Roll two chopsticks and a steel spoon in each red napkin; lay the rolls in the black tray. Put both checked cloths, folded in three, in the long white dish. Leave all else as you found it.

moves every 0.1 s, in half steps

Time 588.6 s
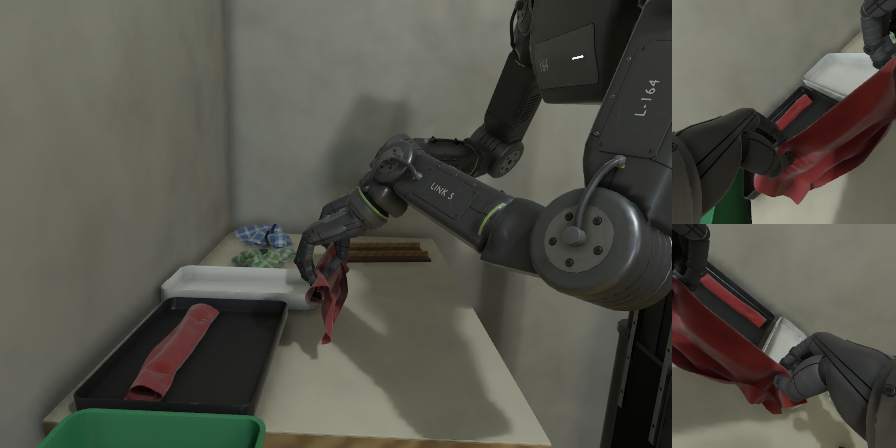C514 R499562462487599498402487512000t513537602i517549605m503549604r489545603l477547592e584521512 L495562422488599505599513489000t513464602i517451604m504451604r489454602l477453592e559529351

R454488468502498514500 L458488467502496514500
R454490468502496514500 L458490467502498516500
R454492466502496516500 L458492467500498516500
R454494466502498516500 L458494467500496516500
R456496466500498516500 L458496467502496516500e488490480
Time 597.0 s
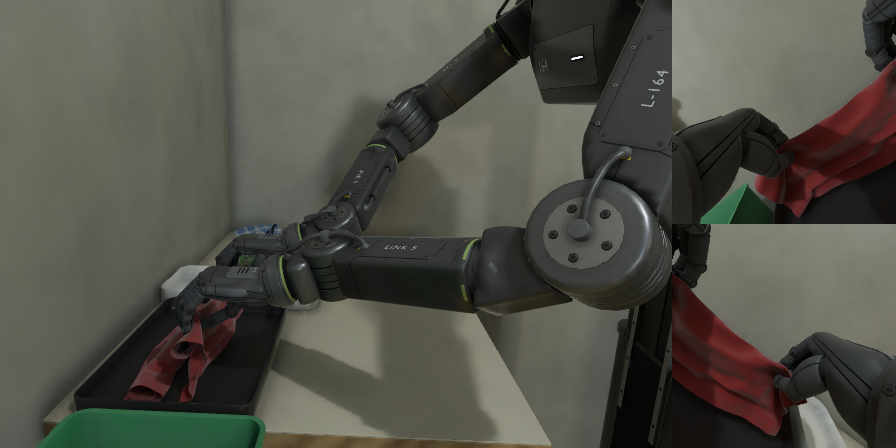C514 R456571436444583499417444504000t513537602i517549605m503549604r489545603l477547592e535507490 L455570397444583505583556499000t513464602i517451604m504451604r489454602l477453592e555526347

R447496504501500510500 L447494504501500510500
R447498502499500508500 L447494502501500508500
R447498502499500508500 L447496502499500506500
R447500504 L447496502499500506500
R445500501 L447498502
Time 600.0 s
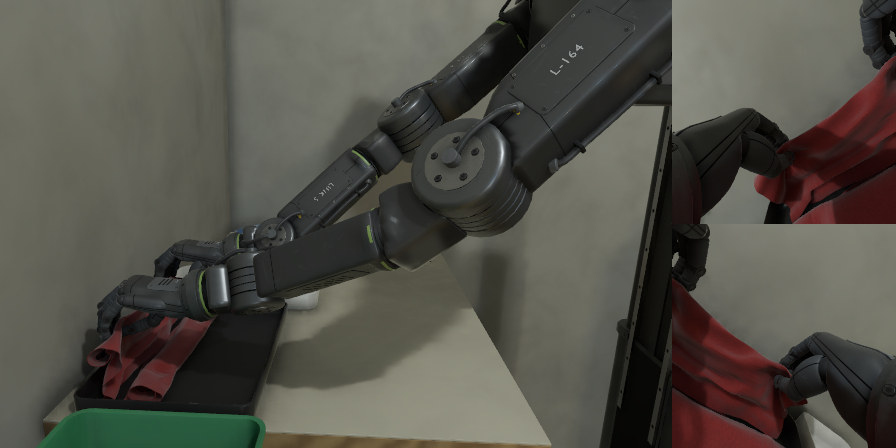C514 R432574437438579500421438505000t513537602i517549605m503549604r489545603l477547592e533507455 L430574398438579505579562499000t513464602i517451604m504451604r489454602l477453592e534516367

hold
hold
hold
hold
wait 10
R510498501 L508498499
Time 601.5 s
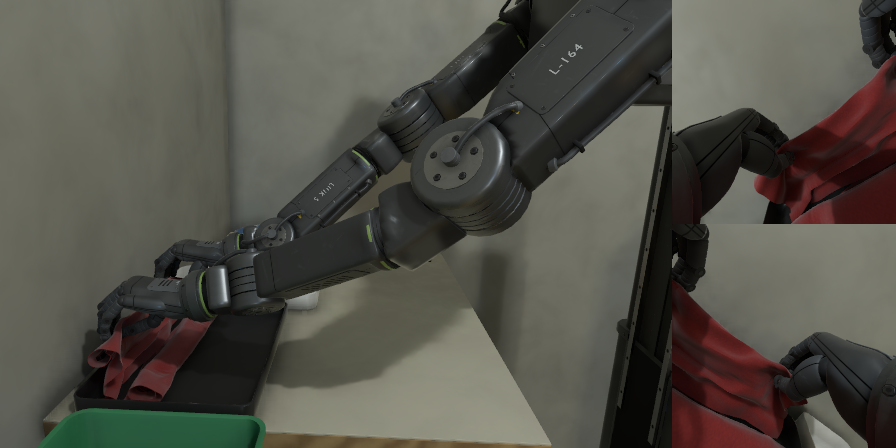C514 R432574437438579500421438505000t513537602i517549605m503549604r489545603l477547592e533507455 L430574398439579505579562499000t513464602i517451604m504451604r489454602l477453592e534516367

R516500502 L514500498500498500500
R524502501498500500500 L522504499
R532504504 L528506499
R538506503 L536508498
R544510501 L543512497
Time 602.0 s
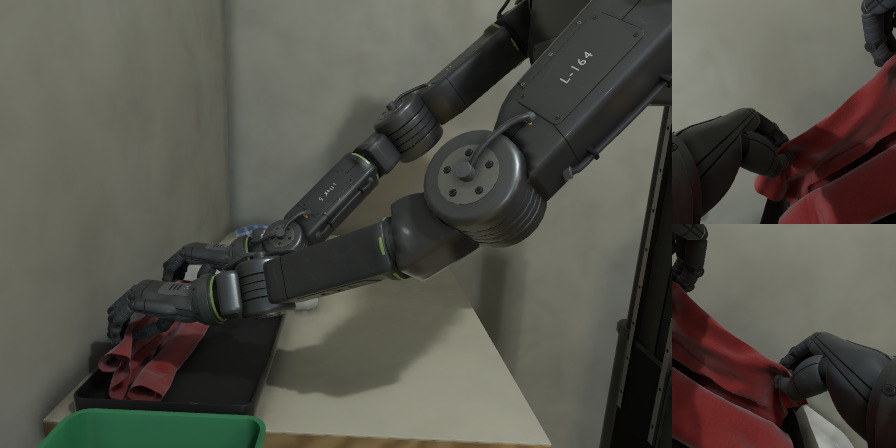C514 R436575437438579499421438505000t513537602i517549605m503549604r489545603l477547592e532508467 L434575398439579504579561499000t513464602i517451604m504451604r489454602l477453592e538519364

R549512498500500498500 L547512498502500500500
R553512498e509506541 L549510496
R553510498500500496500 L551508498500500496500
R553508498499500492500 L553508498499500492500
R551508498499500490500 L553508498499500490500e536518470
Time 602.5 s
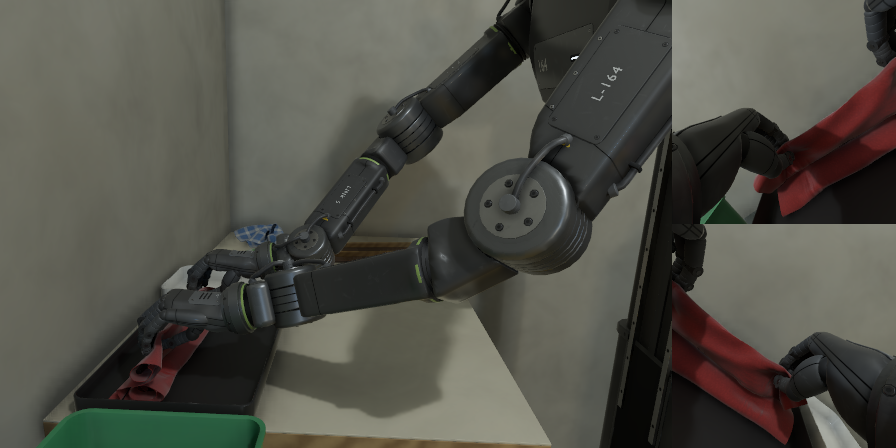C514 R446578437440580500420440505000t513537602i517549605m503549604r489545603l477547592e534510477 L444578397440580505580560500000t513464602i517451604m504451604r489454602l477453592e547524359

R551508498500498486500 L551508498499502488500
R546510500500498484500 L546510500500502484500
R540512499498498482500 L542512499500502482500
R534514498498500482500 L534512500500500482500
R526514499498500480500 L528514499500500482500
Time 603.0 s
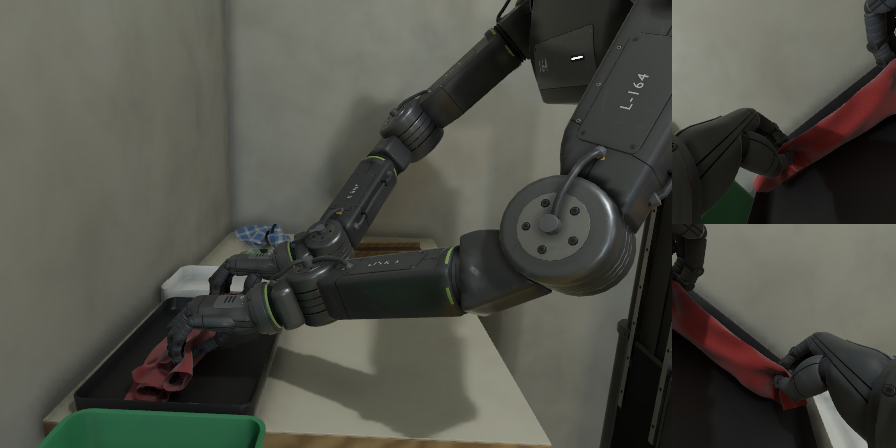C514 R456581437450586499414450505000t513537602i517549605m503549604r489545603l477547592e536510484 L454581397450586505586550499000t513464602i517451604m504451604r489454602l477453592e553527353

R520512498498500480500 L520512500498500480500
R516510500500498480500 L516512498498502480500
R514510502500498480500 L514508500498502480500
R514508500500498482500 L512508499500502480500
R512506499498500482500 L510506499500500482500
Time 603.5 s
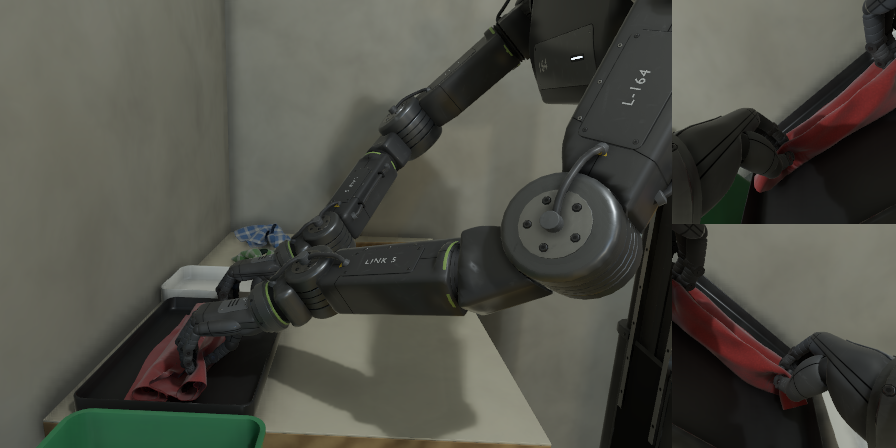C514 R459584437463593498407463505000t513537602i517549605m503549604r489545603l477547592e536509487 L458584397463593505593537498000t513464602i517451604m504451604r489454602l477453592e552526351

R510506499498500482500e488486501 L508506499500500482500
R506504499498500484500 L508504501498500484500
R504502499500498486500 L506502501500502486500
R502500500499500488500 L504500500499502488500
hold
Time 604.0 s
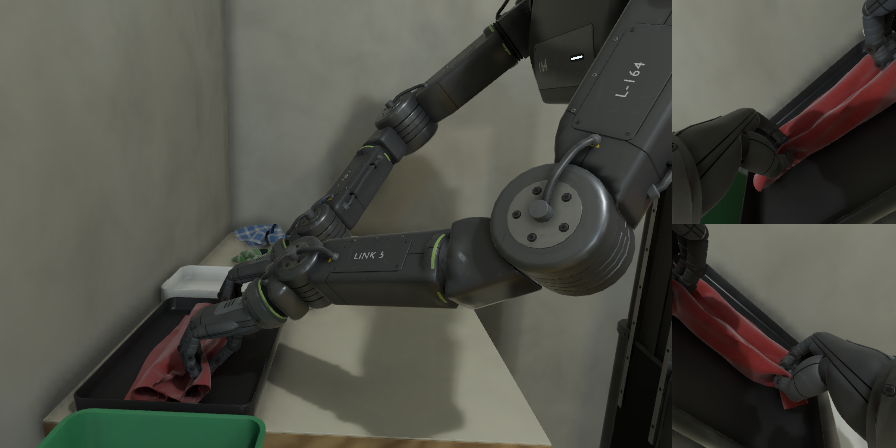C514 R461585436474596497404474505000t513537602i517549605m503549604r489545603l477547592e534507487 L459585397474596505596526498000t513464602i517451604m504451604r489454602l477453592e549524349

R502498500500500496500
L502500500500500498500
hold
L502498500
hold
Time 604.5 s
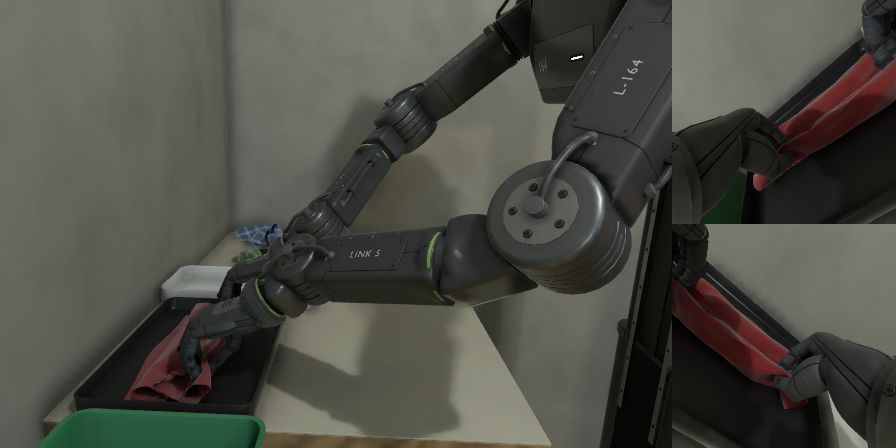C514 R461585436476597497403476504000t513537602i517549605m503549604r489545603l477547592e533507487 L459585397476597505597524498000t513464602i517451604m504451604r489454602l477453592e548524349

hold
R506500501500500498500 L506500501498500498500
R508502501499500494500 L508500499499500494500
R512502499499500490500 L514502500499500490500
R516502500500500486500 L516502498499500488500
R518502498500498484500 L520502498500500486500
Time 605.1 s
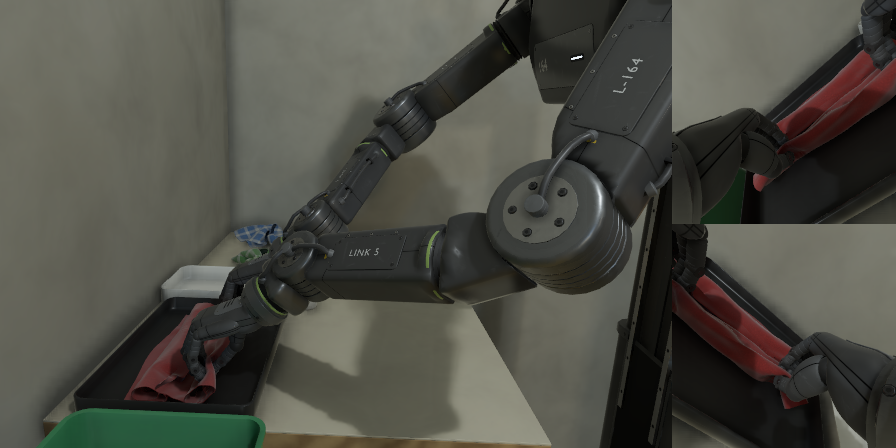C514 R462585436479598497402479505000t513537602i517549605m503549604r489545603l477547592e533506487 L460586397480598504598520497000t513464602i517451604m504451604r489454602l477453592e548523348

R520504498498498484500 L520500498498500484500
R520502500498498484500 L520500500498500484500
R520502500500500482500 L520500500498502484500
R520500500500500482500 L520500500500502482500
R518500500500500484500 L520500500500502482500
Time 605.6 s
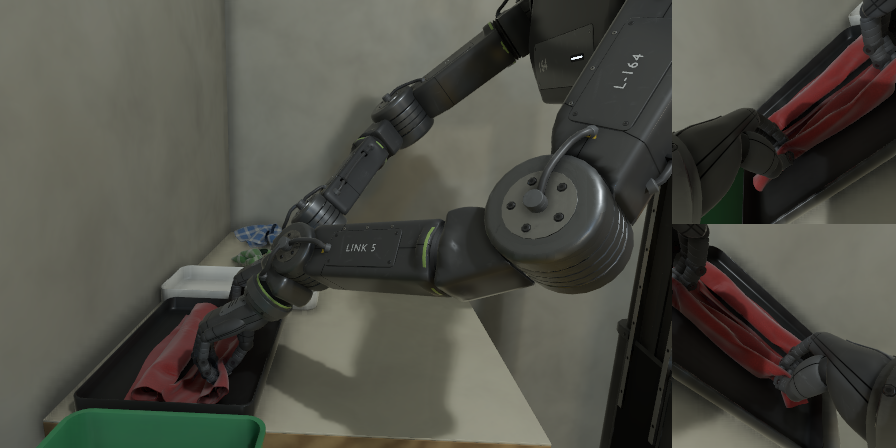C514 R466586436493600497400493504000t513537602i517549605m503549604r489545603l477547592e532504489 L465586397492600503600508497000t513464602i517451604m504451604r489454602l477453592e547522347

R516500500500500486500 L516500498500500486500
R514500500499500490500 L512500499499500490500
L508500499
hold
R502498500500500498500 L504500500500500498500
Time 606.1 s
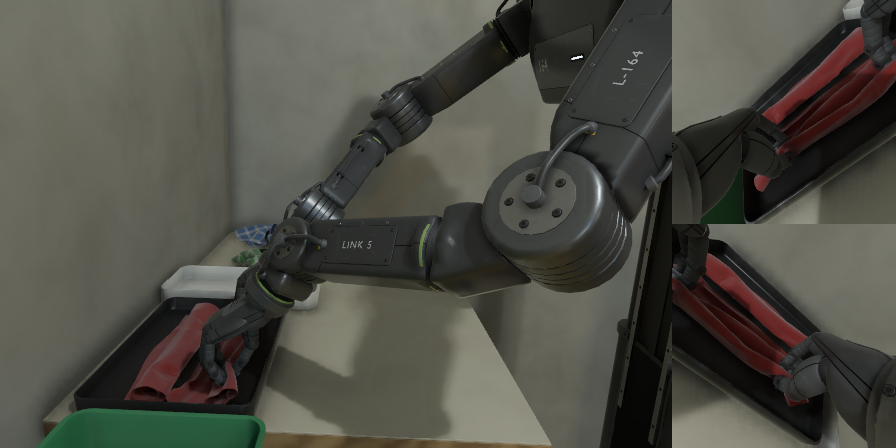C514 R469587436500600496400500504000t513537602i517549605m503549604r489545603l477547592e532503489 L467586396500600503600500497000t513464602i517452604m504451604r489454602l477453592e546522346

hold
hold
hold
hold
hold
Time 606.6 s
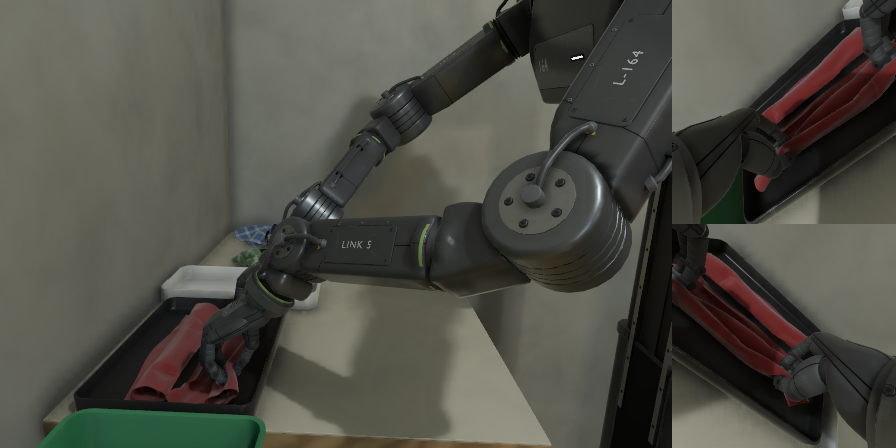C514 R469587436500600496400501504000t513537602i517549605m503549604r489545603l477547592e531503489 L468586396500600503600500497000t513464602i517452604m504451604r489454602l477453592e546522346

hold
hold
hold
hold
hold
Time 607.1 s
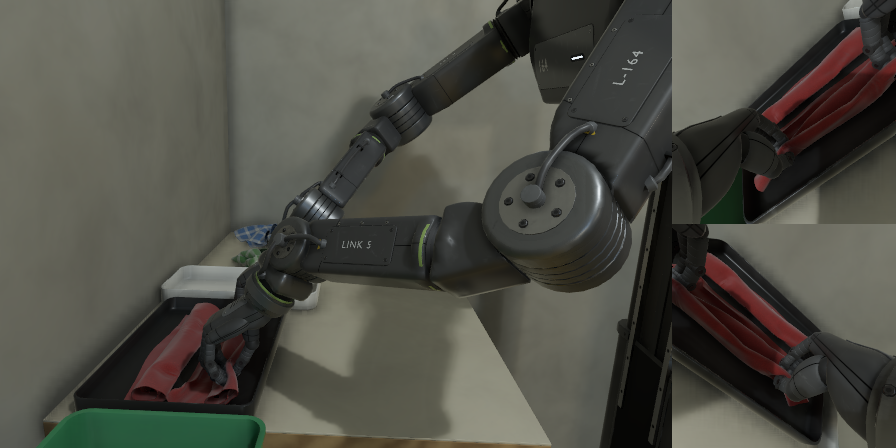C514 R469587436500600496400501504000t513537602i517549605m503549604r489545603l477547592e531503489 L468586396500600503600500497000t513464602i517452604m504451604r489454602l477453592e546522346

hold
hold
hold
hold
R500496500500500498500 L500496500500500498500
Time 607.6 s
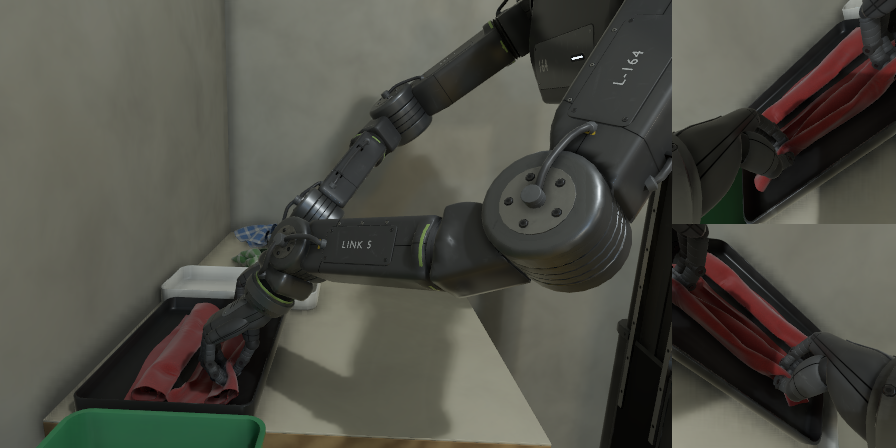C514 R469587436500600496400501504000t513537602i517549605m503549604r489545603l477547592e531503489 L468586396500600503600500497000t513464602i517452604m504451604r489454602l477453592e546522346

R498492500500498496500 L496494500499500496500
R492488499499498490500e485482492 L492490499499500490500
R488486501500498486500e479478487 L488488501500502486500
R486488500500500484500e480478481 L486490500500502484500
R482492500500500484500 L482492500500502484500
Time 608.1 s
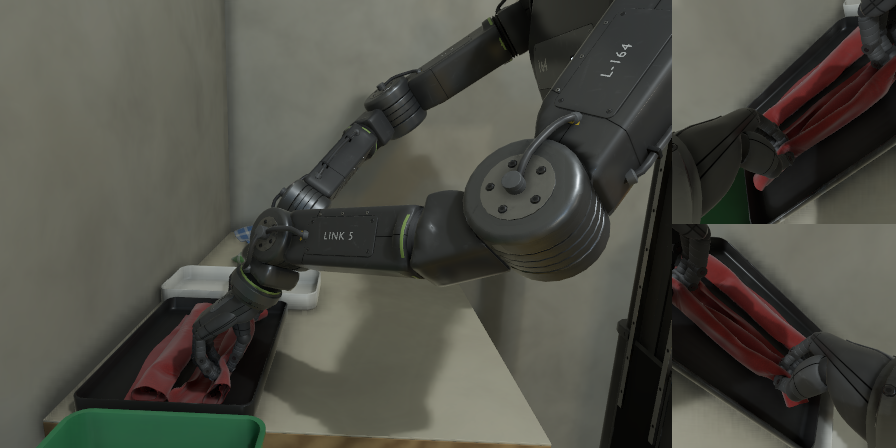C514 R467585436509600496400509503000t513537602i517549605m503549604r489545603l477547592e529500488 L465585396509600503600491496000t513464602i517452604m504451604r489454602l477453592e543520347

R482496502500500484500 L482494500500500484500
R480496500500500484500 L480494502498500484500
R482498502498500484500 L480498502498500484500
R482500500498500484500 L482502502498500484500
R482504502500500484500 L482506502500500484500
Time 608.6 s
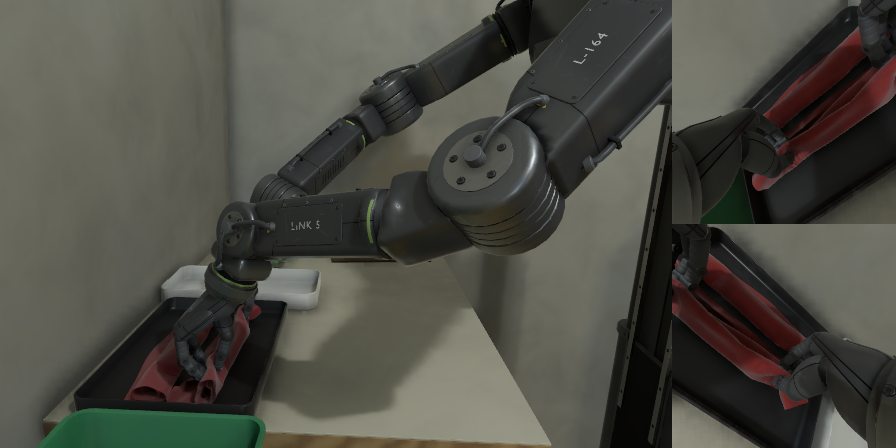C514 R463585436521598496402521503000t513537602i517549605m503549604r489545603l477547592e526498482 L461585396521598502598479496000t513464602i517452604m504451604r489454602l477453592e536516353

R484508500500500484500 L484508500500500484500
R488508501499498488500 L488508501500500486500
R494506499499498490500 L492506501499500490500
R498504500
hold
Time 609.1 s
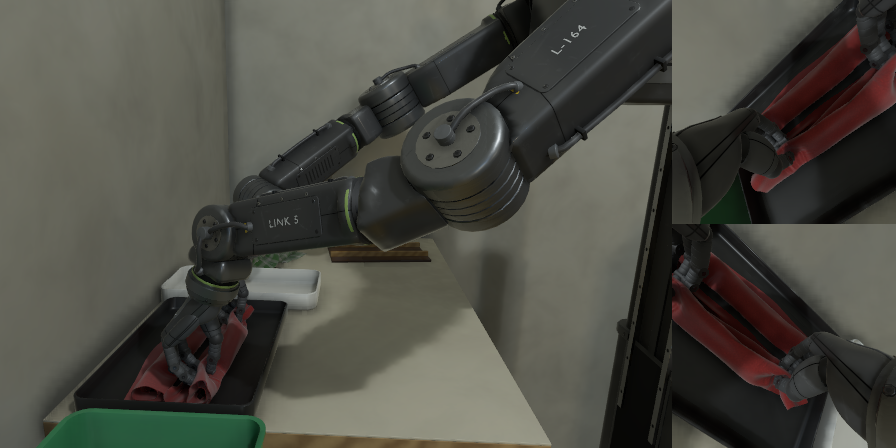C514 R460586436529596496404529502000t513536602i517549605m503548604r489545603l477547592e525499473 L459587397529596502596471496000t513464602i517452604m504451604r489454602l477453592e531512359

R504500500
hold
hold
hold
hold
L502500498
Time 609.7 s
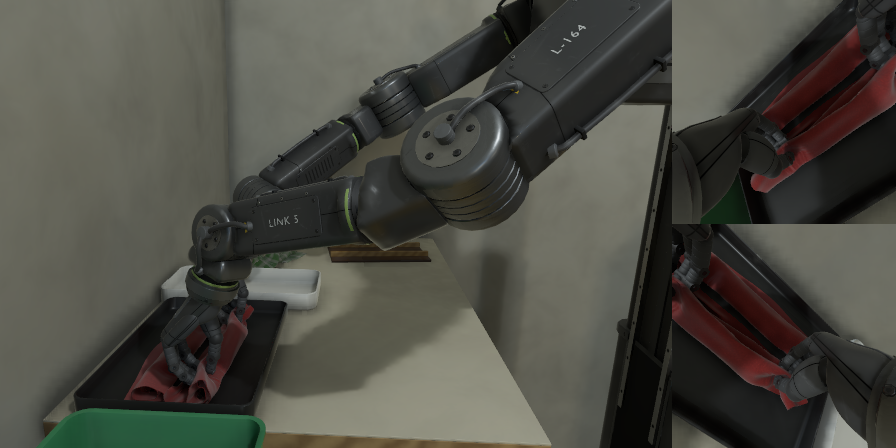C514 R460586436529596496404529502000t513536602i517548605m503548604r489545603l477547592e525499472 L459587397529596502596471496000t513464602i517452604m504451604r489454602l477453592e530512360

L500502498
hold
hold
hold
hold
